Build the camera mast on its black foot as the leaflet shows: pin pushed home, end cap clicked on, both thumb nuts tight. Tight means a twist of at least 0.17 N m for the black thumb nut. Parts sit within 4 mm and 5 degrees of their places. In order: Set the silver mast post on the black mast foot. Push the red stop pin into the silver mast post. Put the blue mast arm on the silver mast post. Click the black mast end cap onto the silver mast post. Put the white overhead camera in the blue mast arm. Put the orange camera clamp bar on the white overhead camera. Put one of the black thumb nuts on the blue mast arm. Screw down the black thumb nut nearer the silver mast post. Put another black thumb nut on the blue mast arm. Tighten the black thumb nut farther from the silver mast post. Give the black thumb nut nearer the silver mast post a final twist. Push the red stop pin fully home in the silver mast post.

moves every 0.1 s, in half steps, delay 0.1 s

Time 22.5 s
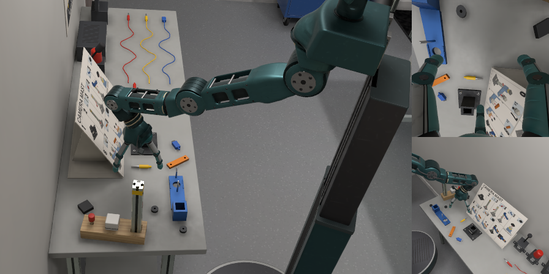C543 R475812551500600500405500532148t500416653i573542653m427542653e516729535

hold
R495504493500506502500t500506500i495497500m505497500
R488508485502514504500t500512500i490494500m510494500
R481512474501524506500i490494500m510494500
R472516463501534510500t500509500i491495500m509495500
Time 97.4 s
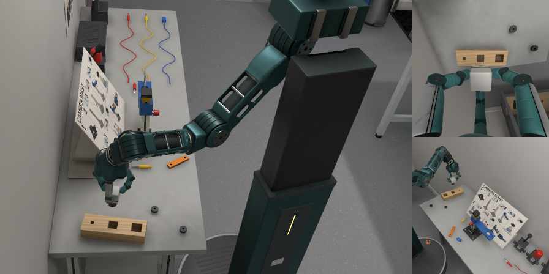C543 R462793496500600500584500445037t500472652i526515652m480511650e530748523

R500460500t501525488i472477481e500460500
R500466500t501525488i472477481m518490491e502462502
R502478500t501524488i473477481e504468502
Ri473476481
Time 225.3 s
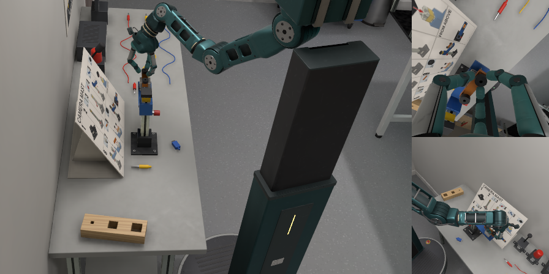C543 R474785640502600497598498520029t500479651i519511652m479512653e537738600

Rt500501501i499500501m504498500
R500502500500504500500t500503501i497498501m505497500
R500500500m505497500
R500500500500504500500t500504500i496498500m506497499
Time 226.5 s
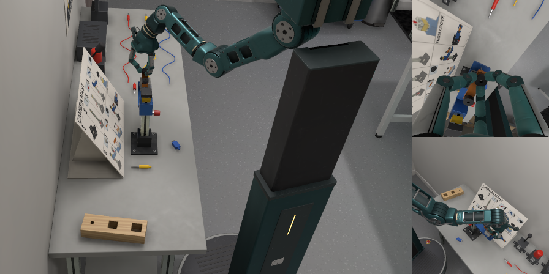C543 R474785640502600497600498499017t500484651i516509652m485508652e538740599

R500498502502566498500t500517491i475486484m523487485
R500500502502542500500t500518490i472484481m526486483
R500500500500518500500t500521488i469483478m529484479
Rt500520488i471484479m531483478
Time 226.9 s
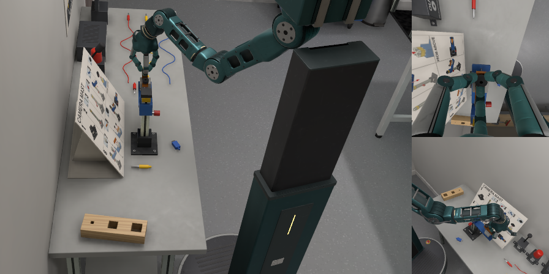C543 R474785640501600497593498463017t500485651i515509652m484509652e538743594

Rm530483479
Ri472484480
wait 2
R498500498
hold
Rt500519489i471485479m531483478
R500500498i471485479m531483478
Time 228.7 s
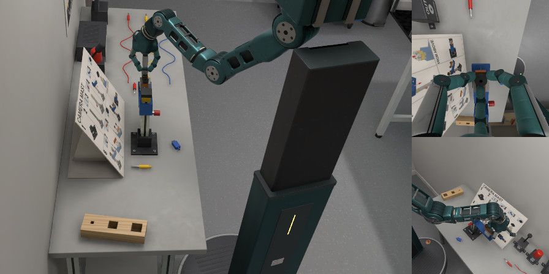C543 R474785640502600497591497458027t500480651i519511652m480511652e538743593

Rt500500501
Rt500499501
Rt500498501i501501501
Rt500497501
R500500502
hold
R502500502
hold
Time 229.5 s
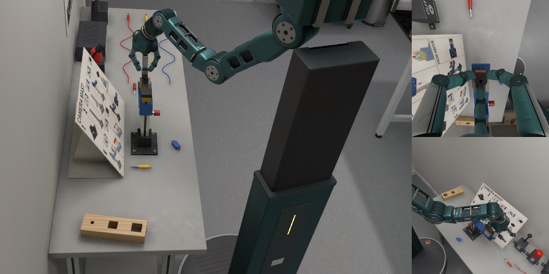C543 R474785640502600497591497458031t500476652i521512652m479512652e538743594

hold
R500480500t500502500i498499500m502499500
R500464498500496500500t500504500i496497500m504498500
R500470480500470502500t500505500
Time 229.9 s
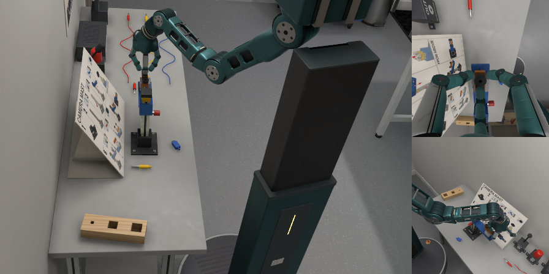C543 R474784640502600497591497458031t500477652i521512653m479512652e538743594

R504492460500440502500t500505500i496497500m504497500
R505502452500424502500t500504500i495497500m504497500
R505500454498422502500t500502500i498499500m502499500
R504498460498422502500t500506498i492495496m508495496
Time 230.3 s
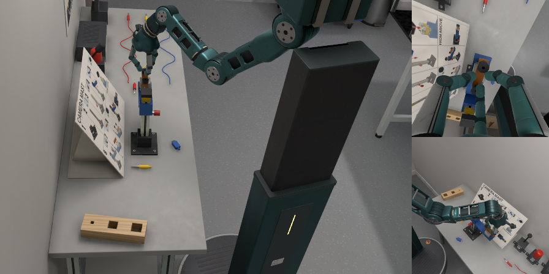C543 R475780634502600498600498492020t500482652i516509653m484509653e539744593

R504498466498424502500t500502500i499499500m502499500
R503500472496424502500t500504498i494496497m506496497
R502502478496424502500t500508496i489494494m511494494
R501510490498422502500t500499501i502501501m499501501
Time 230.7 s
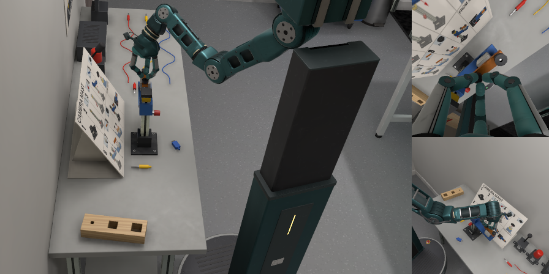C543 R475780626502600498589500546010t500486651i511507651m488507651e538742595

R500520496498436502500
R500520500498502500500
R502518500500576496500t500495502m496502502
R504518498501614494500t500494503i505503503m495503503
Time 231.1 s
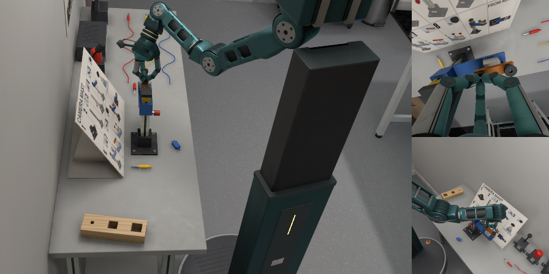C543 R475782625501600497568501574005t500489650i510506650m490506650e535739597

R502518498501622494500t500494503
R500514500500624496500t500493503i505503503m494503503
R500508498502616496500t500499500i506504503m494504503
R500494498502576498500i507504504m493504504
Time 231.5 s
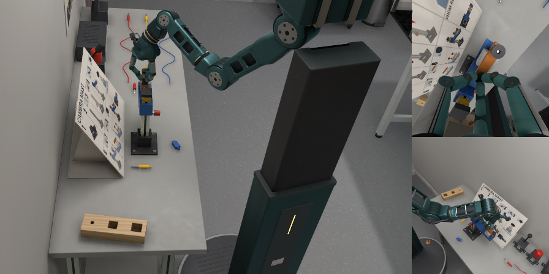C543 R476782625502600497600498500010t500483653i510506651m490506651e541747589

R498484498t500502499i507504504m493504504
R498484500i503502502
Rt500501500i498499499m502499499
R502498500500502500500i497498498
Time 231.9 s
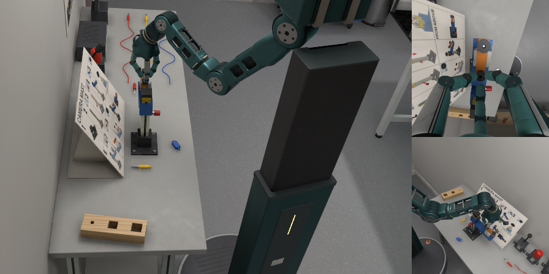C543 R475780625502600497594497467020t500484652i517510654m483510654e541748586

Rm504498498
hold
R498500500500496500500t500497500i502501500m499501500
R498500500500470502500t500492500i507504500m493504500
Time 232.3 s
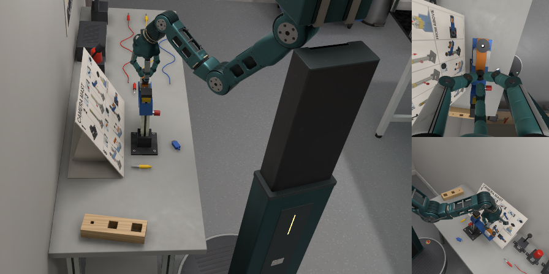C543 R476779625502600497594497467015t500485653i514508653m486508653e541748586

R500500500500442502500t500491500i508504500m492505500
R502500502500428502500
R502502502498426502500m497502500
R500502502498428504500
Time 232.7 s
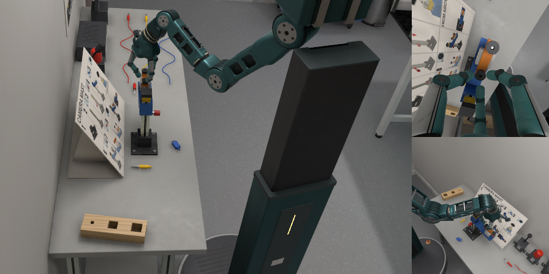C543 R476779625502600498600498500031t500476653i520512653m480512653e541747589

R498502500498428504500
R500502500498426502500
R500500500498426502500
R500500500498428502500
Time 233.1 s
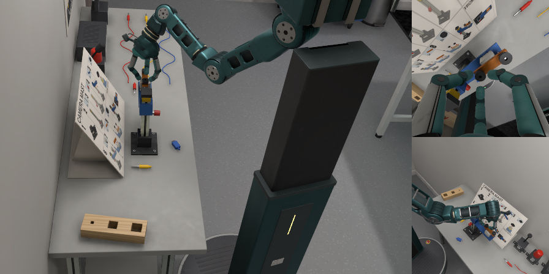C543 R476780625502600498586500551033t500475653i522512653m479512653e538742595

R500502500498432502500
R500510500498456502500
R500518500
R502520500500498500500
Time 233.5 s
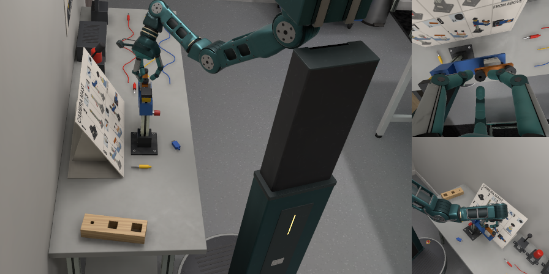C543 R475781624502600497555502584033t500475653i522512653m479512653e534736599

R502518500
hold
hold
hold
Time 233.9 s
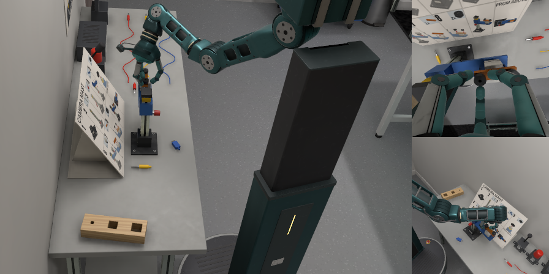C543 R476784624502600497554502584033t500475653i522512653m479512653e534737599

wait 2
R498500498500502500500t500505500i495497500m505497500
R498500498500504498500
R498500498500506498500t500505500
R498500500500506500500t500505500i495497500m505497500
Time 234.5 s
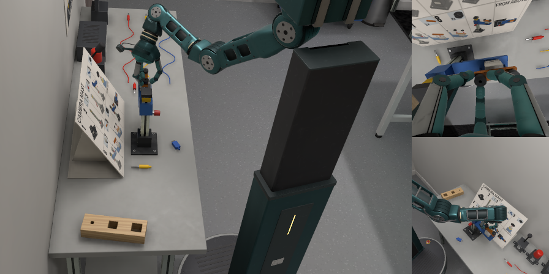C543 R476784624502600497555502583026t500479653i519511653m482511653e534737599

R500500500502506500500t500505500i495497500m501499500
Rt500505500i498499500
R500502500500504500500t500505497i493496496m509495496
R500502500500512500500t500513493i482490489m520488489
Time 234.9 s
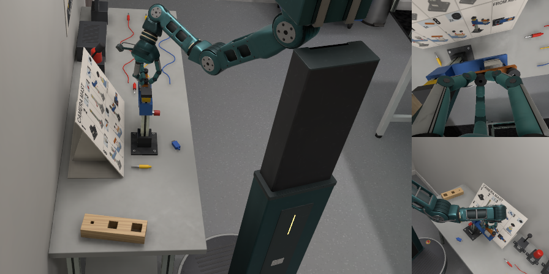C543 R475784624502600498558501581021t500482653i516509654m482510654e534737598

R502502502500548498500t500517490i477487485m525486485
R500500502502584498500
R500500502502604498500m522487486
R500500500502608498500
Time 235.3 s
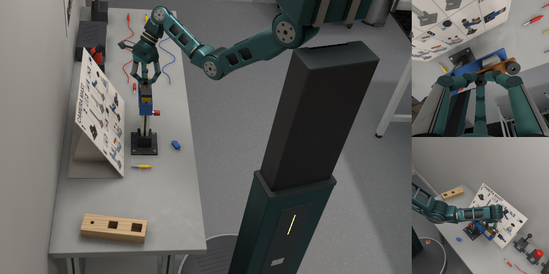C543 R475785624503600497581500558018t500484652i515509652m485509653e537742595

R500500500502610496500
R500500500502602496500
R500498500502566500500
R500498500502526500500i476487485m523487485
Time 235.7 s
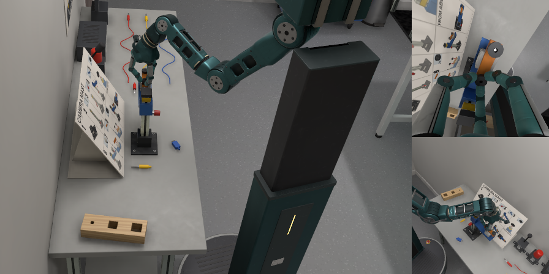C543 R475785624503600497599497486017t500484652i515509652m485509652e542748587

Rt500519490i474485482m526486483
Rt500521488i471484479m528484480
Rt500517491i476487485m523487485
R500500500500502500500t500506497i491495496m508495496
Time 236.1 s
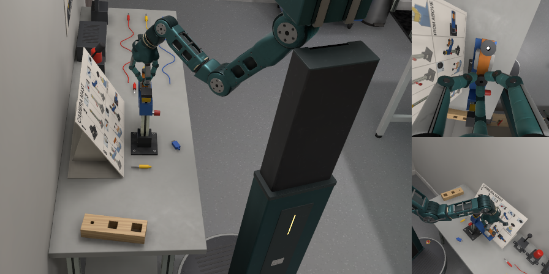C543 R475784624502600497597497475017t500484652i515509652m485509652e542749586

R500500500500504500500t500499500i501500500m499500500
R502500500500506500500t500498500m499501500
R502500498500506500500t500498500i501501500m499501500
R500500498500506500500t500498500i502501500m499501500
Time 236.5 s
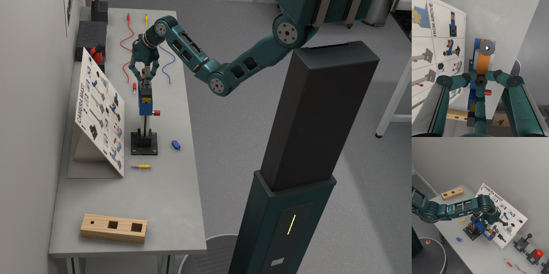C543 R475784624502600497596497472022t500482652i517510653m483510653e542749586

R500500500500504500500t500495500i504503500m496503500
Rt500495500i504503499
R500500500500502500500
Ri501501500
